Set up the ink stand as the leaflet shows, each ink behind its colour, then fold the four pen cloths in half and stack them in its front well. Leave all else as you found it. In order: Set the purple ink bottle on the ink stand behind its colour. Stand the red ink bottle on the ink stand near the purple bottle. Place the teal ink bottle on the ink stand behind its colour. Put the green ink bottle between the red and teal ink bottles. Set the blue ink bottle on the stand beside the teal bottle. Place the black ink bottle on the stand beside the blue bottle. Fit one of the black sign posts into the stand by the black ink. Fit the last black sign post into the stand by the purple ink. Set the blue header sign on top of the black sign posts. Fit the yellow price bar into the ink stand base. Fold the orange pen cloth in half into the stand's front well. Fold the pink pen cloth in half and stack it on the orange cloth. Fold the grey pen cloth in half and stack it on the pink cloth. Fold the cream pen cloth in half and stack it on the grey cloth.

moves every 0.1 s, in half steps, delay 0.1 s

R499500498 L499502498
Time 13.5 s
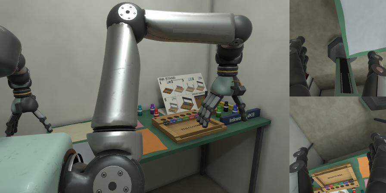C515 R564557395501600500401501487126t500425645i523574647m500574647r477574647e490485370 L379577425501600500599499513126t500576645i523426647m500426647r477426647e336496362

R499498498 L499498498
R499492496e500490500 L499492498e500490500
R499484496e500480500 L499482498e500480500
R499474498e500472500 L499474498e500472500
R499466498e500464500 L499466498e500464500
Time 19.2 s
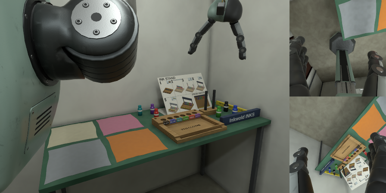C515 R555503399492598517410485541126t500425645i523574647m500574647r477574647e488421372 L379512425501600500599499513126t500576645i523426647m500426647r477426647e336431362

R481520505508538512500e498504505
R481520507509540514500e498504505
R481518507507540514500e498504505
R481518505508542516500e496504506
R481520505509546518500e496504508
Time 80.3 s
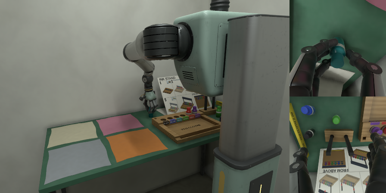C515 R618565561500600500410500456126t500425645i523574647m500574647r477574647e678481523 L506607562507599507429500571033t500525645i523492647m500475647r477493647e483504491

Lt500492497i500502498m500504499r500502498
Lt500489497i500503498m500505499r500502498
Lt500489496i500505497m500506498r500504498
Lt500490497i500505498
Lt500490497i500505498m500508498r500504498
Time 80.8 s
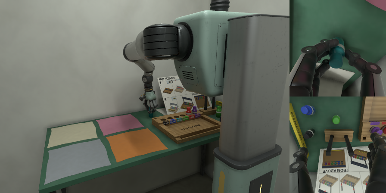C515 R618565561500600500410500456126t500425645i523574647m500574647r477574647e678481523 L506607562507599507429500571029t500522644i523494646m500475647r477495646e483504491

Lt500490497r500504498
Lm500509498
Lt500490497
L499490496m500510497r500503499
L499476496t500489496
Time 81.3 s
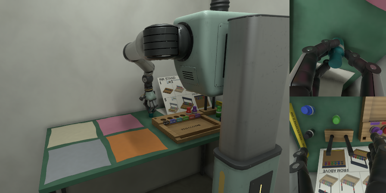C515 R618565561500600500410500456126t500425645i523574647m500574647r477574647e678481523 L506607562507600507429500571028t500521644i523495645m500475647r477496645e483504491

L499460498m500511497
L499448496i500503499
L502438495t500487496i500504499m500512497r500503499
L509434488m500513497e485452495
L525448474500506500500t500487495e487456492
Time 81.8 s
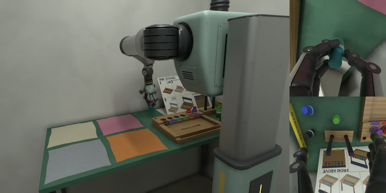C515 R618565561500600500410500456126t500425645i523574647m500574647r477574647e678481523 L506594562507599507429500571028t500520644i523496645m500475647r477497645e480497490

L541464460500512500500t500487495i500504498m500514496r500503499
L549478453500514500500
L552484449500514500500
L556490448498514501500
L555492451498514501500
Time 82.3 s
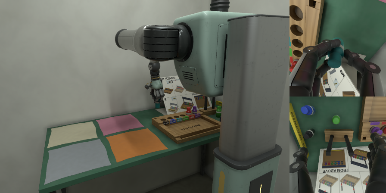C515 R618565561500600500410500456126t500425645i523574647m500574647r477574647e679481523 L519586550507600507438500578028t500520644i523497645m500474647r477498645e475488488

L558496454499514498500i500503499m500515495
L558500456500514500500
L560504455500514500500
L561504457500514500500
L560508455498516501500e527498511
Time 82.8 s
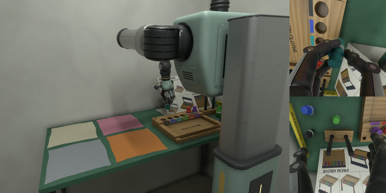C515 R618565561500600500410500456126t500425645i523574647m500574647r477574647e678481523 L535585538508600505449500586028t500520644i523497645m500474647r477498645e477488489

L555512459498514501500e527500511
L540524469499510498500e522512509
L525534480499506498500
L509532490i500502500m500516496r500502500
L502524495
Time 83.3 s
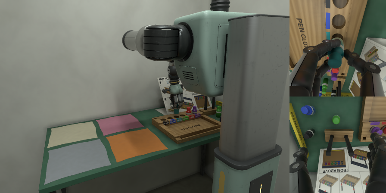C515 R618565561500600500410500456126t500425645i523574647m500574647r477574647e678481523 L546591531508600503457501590028t500520644i523497645m500474647r477498645e483490491

L501514496
hold
L499500498
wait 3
L497502499
L498506501496500501500
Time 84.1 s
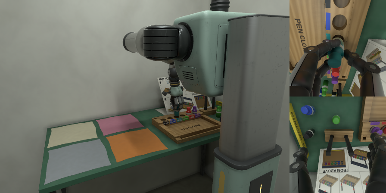C515 R618565561500600500410500456126t500425645i523574647m500574647r477574647e678481523 L547593531508600503457501590028t500520644i523497646m500474647r477498645e484492492

L499508503494500502500
L501508502492500503500
L498510501m500517495r500501500
L497510499498500501500
L497510499
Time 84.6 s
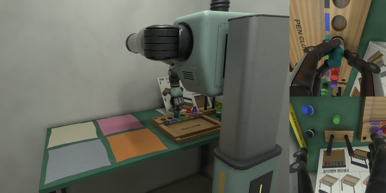C515 R619565561500600500410500456126t500425645i523574647m500574647r477574647e678481523 L547596531507600498457504590028t500520644i523497646m500474647r477498645e487493493

L499512498
L499512498
L499512498
L499512498
L499512496
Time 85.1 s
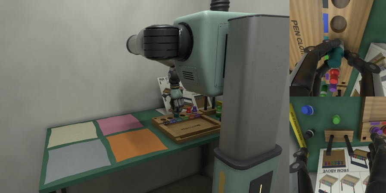C515 R618565561500600500410500456126t500425645i523574647m500574647r477574647e678481523 L546599532507600498457504590028t500520644i523497646m500474647r477498646e488495493

L499510496
L499510498
L499512498
L499512498
L499512498
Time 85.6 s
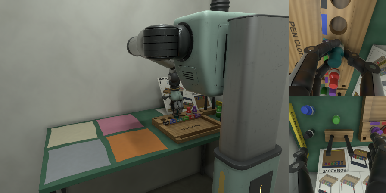C515 R618565561500600500410500456126t500425645i523574647m500574647r477574647e678481523 L546602532507600498457504590028t500520644i523497646m500474647r477498646e488497493

L499512498
L499510496
hold
Lt500487496i500501499m500517494
hold
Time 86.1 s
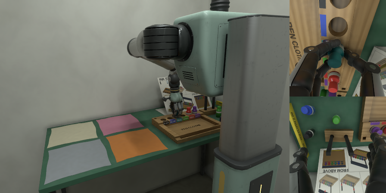C515 R618565561500600500410500456126t500425645i523574647m500574647r477574647e678481523 L546604532507600498457504590028t500520644i523497646m500474647r477498646e489499493

hold
Lt500492498i500501500m500511497
Lt500499499i500501500m500502500r500500499
Lt500500499i500499500m500499500r500499500
Lt500501499
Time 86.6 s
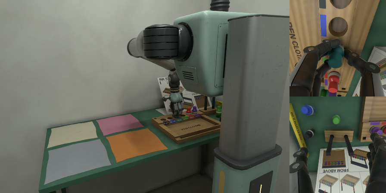C515 R618565561500600500410500456126t500425645i523574647m500574647r477574647e678481523 L546604532507600498457504590029t500521645i523497646m500474647r477498645e489499493

Li500498500m500499500r500498501
Lt500501500r500498500
Lt500504500i500495500m500496500r500494500
Lt500508501i500486501m500492500r500485501
Lt500512501i500478500m500488499r500482500
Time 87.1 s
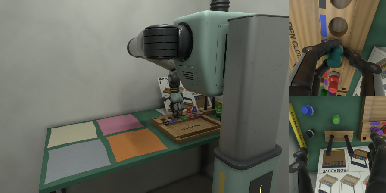C515 R618565561500600500410500456126t500425645i523574647m500574647r477574647e678481523 L546604532507600498457504590035t500523644i523494645m500470647r477495645e489499493

Lt500514501i500469500m500488499r500474500
Lt500513500i500471499m500490499r500468499
Lt500509500i500483500m500495500r500479500
L499502498t500504500i500496501m500499500r500492501
Lt500501500i500503501m500502500r500501501
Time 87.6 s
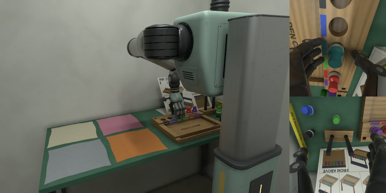C515 R618565561500600500410500456126t500425645i523574647m500574647r477574647e678481523 L546604532507600498457504590064t500538645i523461645m500457646r477462645e489499493

Lt500499500i500504501m500503500r500504501
Lt500498500m500503500
Lm500503500
Lm500503500
Lm500504500
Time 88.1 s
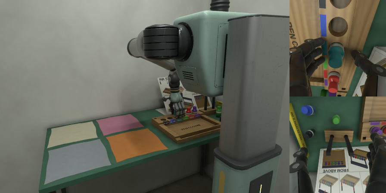C515 R618565561500600500410500456126t500425645i523574647m500574647r477574647e678481523 L546604532507600498457504590060t500537645i523465647m500460646r477465646e489499493

hold
Lm500504500
hold
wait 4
L499496498
L499484498
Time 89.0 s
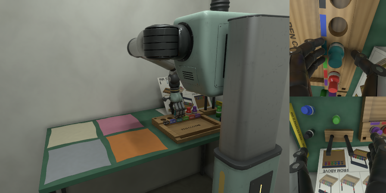C515 R618565561500600500410500456126t500425645i523574647m500574647r477574647e678481523 L546604532507600498457504590054t500537645i523465647m500465646r477465646e489499493

L499468498
L499452496
L494440494
L479434488
L461442480501500497500
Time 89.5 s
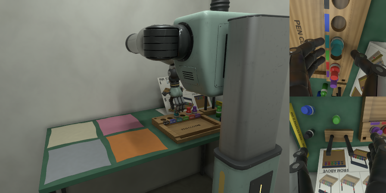C515 R619565561500600500410500456126t500425645i523574647m500574647r477574647e678481523 L546594531507600498457504590054t500537645i523465647m500465646r477465646e486493493

L438464469
L424484461501500497500e420478461
L422494460503500497500e422482456
L423500457503500497500
L423504457
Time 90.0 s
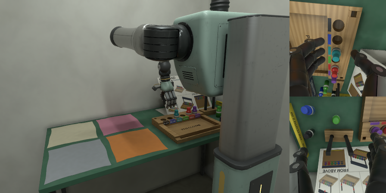C515 R618565561500600500410500456126t500425645i523574647m500574647r477574647e678481523 L529584524509600501457503590054t500537645i523465647m500465646r477465646e467485483

L421506458501500497500
L421506458503500497500
L421506458503500497500
L423504457503500497500
L424504459e448496432
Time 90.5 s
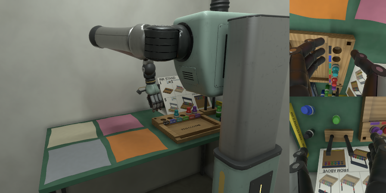C515 R618565561500600500410500456126t500425645i523574647m500574647r477574647e679481523 L508585513512599503457502590054t500537645i523465647m500465646r477465646e447486466

L421506458501500497500e453496428
L424506459503500497500e455500423
L424506459503500497500
L429504462
L439506467501500497500
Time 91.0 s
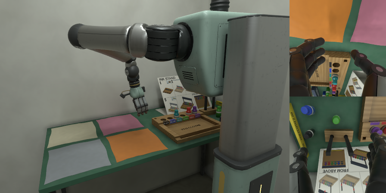C515 R618565561500600500410500456126t500425645i523574647m500574647r477574647e678481523 L486586502514599506457501590054t500537645i523465647m500465646r477465646e433486445

L452504473
L465504481
L479502488
L492502494
L499502496502500499500
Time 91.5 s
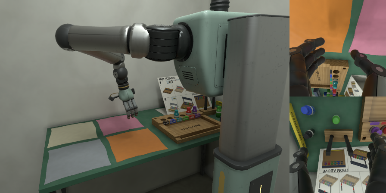C515 R618564561500600500410500456126t500425645i523574647m500574647r477574647e678481523 L474587495516599507457501590054t500537645i523465647m500465646r477465646e429487432

hold
hold
L500500500
Re498492501 L500494500e502488506
R501504497e499486503 L501486497e503478503
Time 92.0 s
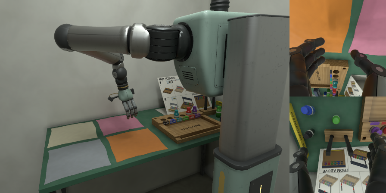C515 R618565561500600500410500456126t500425645i523574647m500574647r477574647e678481523 L474587495516598507457500590054t500537645i523465647m500465646r477465646e429487431

Re497482503 L501480497e501476502
Re497480503 L499474498e501472502
Re498476505 L499470498e501468502
R499502498e496472506 L501466497e501462502
Re496470506 L501464497e501462502
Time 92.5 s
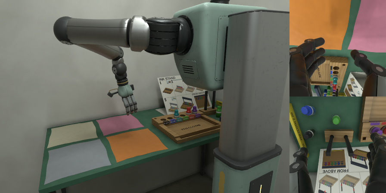C515 R618565561500600500410500456126t500425645i523574647m500574647r477574647e678476524 L474580495516598507457500590054t500537645i523465647m500465646r477465646e429480431

Re496470506 L500462500e501462502
Re496472506 L499466498e501462502
R501500497e496474506 L501470497e503464503
Re497478503 L501472497e501472502
R499498498 L501478497e499480498
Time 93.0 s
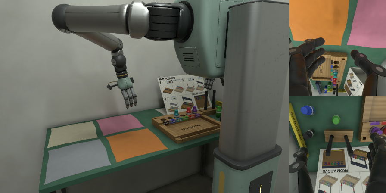C515 R618565561500600500410500456126t500425645i523574647m500574647r477574647e677468525 L474570495516598507457500590054t500537645i523465647m500465646r477465646e429470432

L499488498e500486500
hold
hold
hold
R501500497
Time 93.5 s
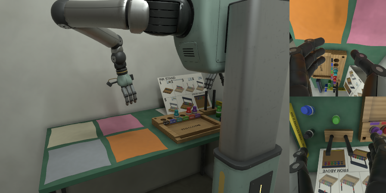C515 R618565561500600500410500456126t500425645i523574647m500574647r477574647e676466526 L474567495516598507457500590054t500537645i523465647m500465646r477465646e429467431

hold
Rt500501500i500499500m500499500r500499500
R502502495t500505500i500495500m500495500r500495500
R506506492t500508500i500492500m500492500r500492500
R508508487t500510500i500490500m500490500r500490500 L501500497
R511510483t500510500i500490500m500490500r500490500
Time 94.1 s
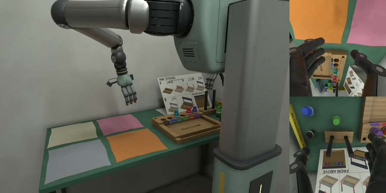C515 R619565560500600500410500456119t500430645i523567647m500567647r477567647e677466525 L474567495516598507457500590054t500537645i523465647m500465646r477465646e429467431

R512514481t500509500i500489500m500489500r500489500
R513518478t500507500i500489500m500489500r500489500
R514520480t500506500i500489500m500489500r500489500
R513522483500502500500t500506499i500489499m500489499r500489499e513518489
R508526487t500507499i500489499m500489499r500489499
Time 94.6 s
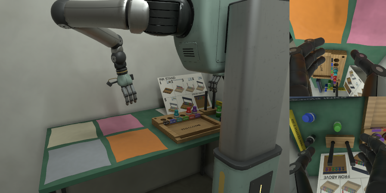C515 R623570555500600500410500456093t500441646i523552647m500552647r477552647e680469522 L474567495516598507457500590054t500537645i523465647m500465646r477465646e429467431

R503528490t500508499i500489500m500489500r500489500
R502530495t500509499i500489500m500489500r500489500e501516502
R501530497t500509499i500495500m500495500r500495500
R501530497t500510500i500495500m500495500r500495500
R501530497t500510500i500497500m500497500r500497500
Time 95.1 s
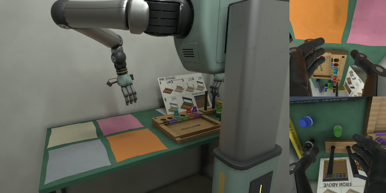C515 R623577554500600500410500457068t500452644i523538646m500538646r477538646e681474522 L474567495516598507457500590054t500537645i523465647m500465646r477465646e429467431

R501530496t500510500e499516503 Le501500502
R501530496t500506500i500495500m500495500r500495500
R501532496500502500500t500501500i500499500m500499500r500499500
R501530497t500502500
R501530497t500502500
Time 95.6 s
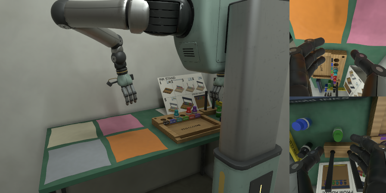C515 R624586553500600500410500457056t500461645i523534647m500534647r477534647e679477524 L474567495516598507457500590054t500537645i523465647m500465646r477465646e429467431

R501530497
R501530497
R501530496
R501532497
R499532498
